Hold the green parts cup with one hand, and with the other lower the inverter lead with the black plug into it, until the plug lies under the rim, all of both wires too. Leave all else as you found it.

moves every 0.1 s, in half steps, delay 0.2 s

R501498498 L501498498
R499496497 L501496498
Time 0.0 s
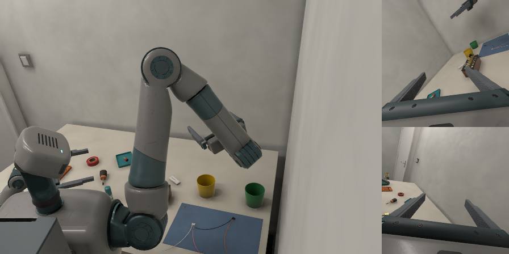C530 R504627483461507592588475539128e475560434 L381680497592507538532543415128e276737433

R499488497e499490502 L501488498e500490500
R499478497e501480503 L499478497e500478500
R501464498e503466504 L499464497e501466498
R501454498e501456503 L499454497e500456500
R501442498e495450502 L501442498e499446506
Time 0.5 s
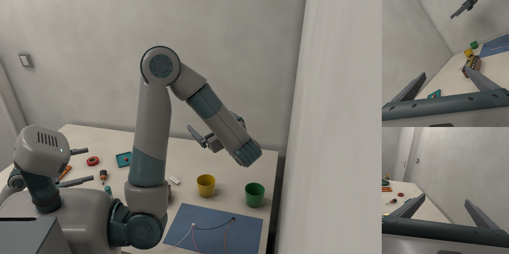C530 R504624483461507592588474539128e474557434 L381678497592507538532543415128e276734433

R499436497e491446500 L501436498e499442511
R499436497e491446500 L501436498e499442511
R499440497e496446500 L499440497e500446504
R502444496e499448502 L499444497e501446503
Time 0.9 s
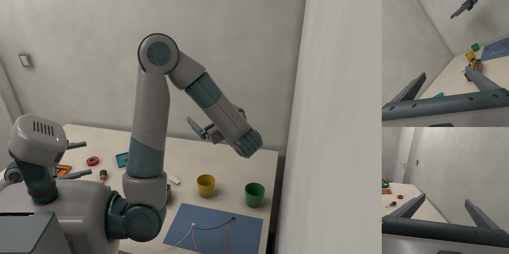C530 R504615483461507592588475539128e473547434 L381668497592507538532543415128e276725434

R502448496e503450504 L501448498e501450498
R502448496e503450504 L501448498e501450498
R499446497e501448503 L501446498e502448501
R499444497e499448502 L499442497e501446503
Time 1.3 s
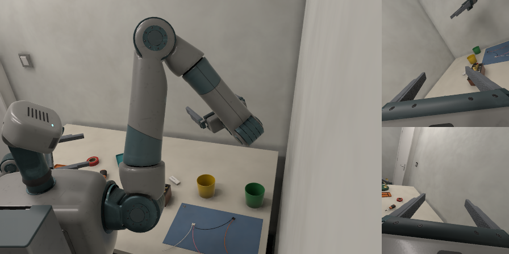C530 R504605483461507592588475539128e473538434 L381659497592507538532543415128e276716434

R499446497e501448503 L499444497e500448500
R501446498e501448503 L499446497e500448500
R501448498e503450504 L501448498e501450498
R501448498e501450503 L501448498e500448500
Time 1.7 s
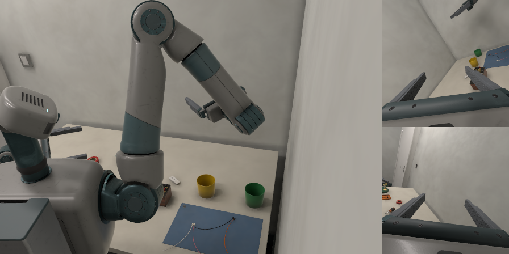C530 R504596483461507592588475539128e473529434 L381650497592507538532543415128e276706434

R499448497e501450503 L501448498e502448501
R499448497e501450503 L501448498e500448500
R499446497e499448502 L501446498e502448501
R500446496e501448503 L499446497e502448501
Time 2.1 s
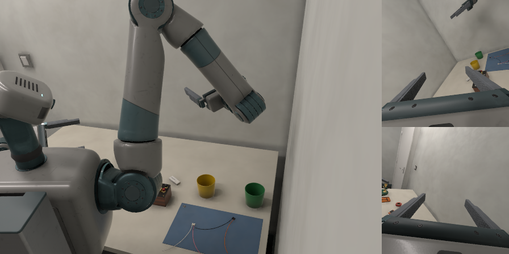C530 R504587483461507592588475539128e473520434 L381641497592507538532543415128e276697434

R502446496e501448503 L499444497e502448501
R502446496e501448503 L499446497e500448500
R501448498e501450503 L501448498e500448500
R499454497e505452504 L501454498e501452494
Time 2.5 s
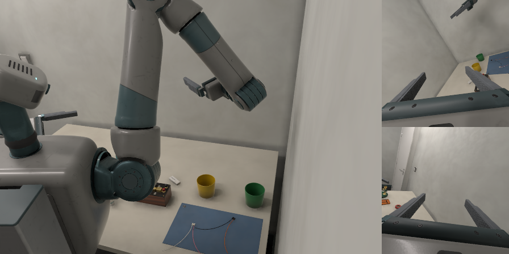C530 R504578483461507592588475539128e473511434 L381632497592507538532543415128e276688434

R499464497e510458507 L501464498e503458488
R499476497e508470506 L499476497e503472490
Re504486506
L501494498
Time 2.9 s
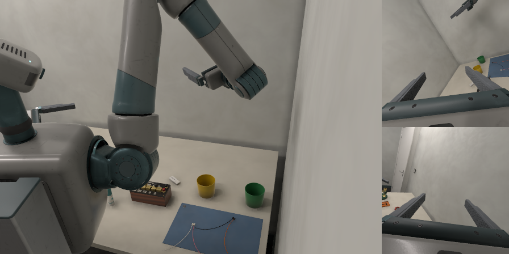C530 R504571483461507592588474539128e475503434 L381624497592507538532543415128e276681433

hold
hold
hold
R516496517500502491489e496494485
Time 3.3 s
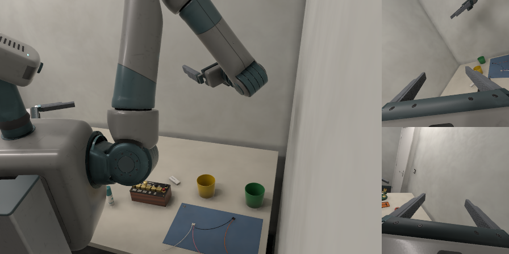C530 R504570483461507592588475539128e475503434 L381624497592507538532543415128e276681433

R535496539499506479477e489494490
R556496569498508463500e475504519
R570496591495512449489e459518554
R578498610493512435500e445532578
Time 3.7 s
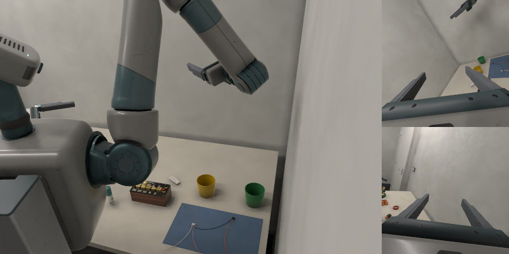C530 R508570487463510592587469538105e473502434 L381624497592507538532543415128e276681433

R578498615494514429489e438540588
R567498601495512431500e436552598 L499498497
R553498579495510440500e431580627
R541498564495508446500e430610646
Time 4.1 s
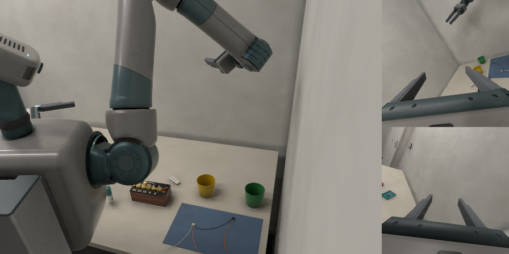C530 R520570506475525594572440535083e464508447 L381624498592507538532543415128e276681433

R533500560495506446488e435632651
R529502565494504444500e441654647
R526504566492502438500e451670636
R524504565491500436489e460680621
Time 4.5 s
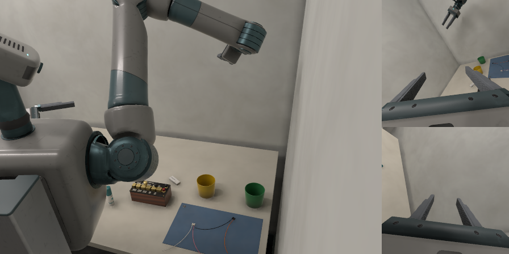C530 R528570518489535593550421535071e454528471 L381624497592507538532543415128e276681433

R518506564488500432500e470692605
R514506564488498428500e481702591
R507508565485496424500e492714576
R500512564483494419500e507724559
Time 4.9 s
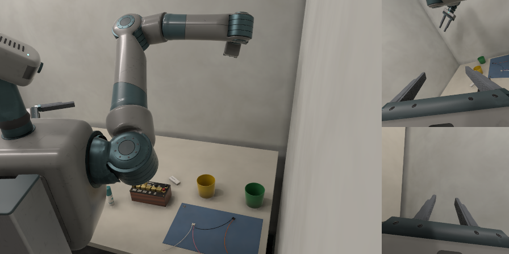C530 R532571529505543590518411541060e448559490 L381624497592507538532543415128e276681433

R492518563480492417500e528728540
R484522561476492411500e544732519
R475526557473490407500e558730499
R464532556471490402500e573726477
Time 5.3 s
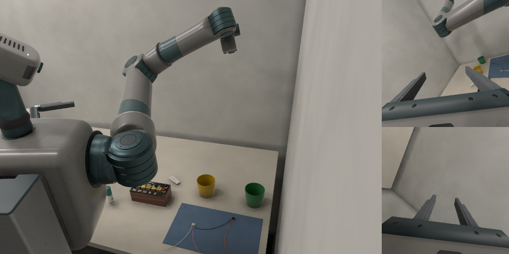C530 R532573540524546585475418551060e452596498 L381624497592507538532543415128e276681433

R453540553470488399500e592720455
R442550552469488397500e609706434
R429560551471488393500e616692416
R419570548474488392500e614674399
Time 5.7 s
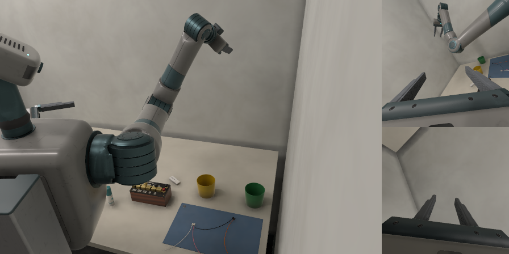C530 R527578549546541579435456561060e466633493 L381624497592507538532543415128e276681433

R411580548480486393500e607656387
R403584549488484395500e614634377
R397590548497480399500e633604371
R395596548506476408500e623582373
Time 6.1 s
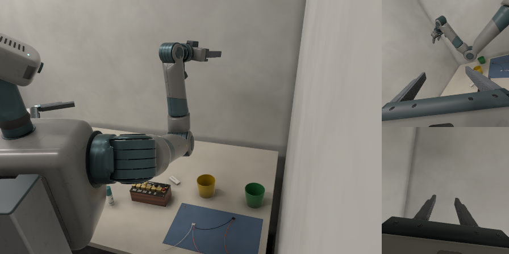C530 R514590558562518577421512560060e485659476 L381624497592507538532543415128e276681433

R394598547512470415500e599568381
R391598548516464424500
R385596545518458429500
R382594543518456433500
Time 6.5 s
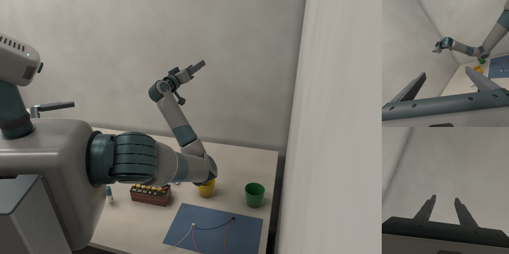C530 R497605566552483584432551553060e502672456 L381624497592507538532543415128e276681433

R379592540518454435500
R375590538515454436500
R374586533512456437500
R372582527509460435500
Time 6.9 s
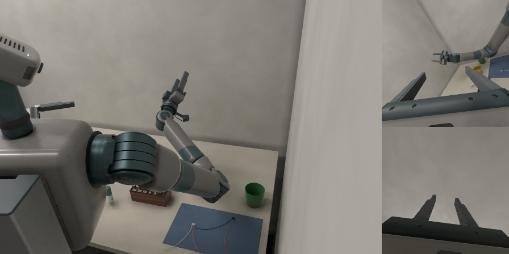C530 R477620574520459589444570545060e508676446 L381624497592507538532543415128e276681433

R367578523509466431500
R362576516509470425500
R353572507512474415500e522442551
R347570496516478406500e521436554
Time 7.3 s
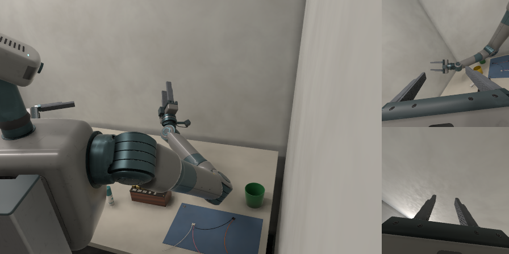C530 R456634579484452586465585540060e510674449 L381624497592507538532543415128e276681433

R346566484520482399500e514438553
R346562471524486394500e507450545
R351556455529488392500
R355552437531490393500
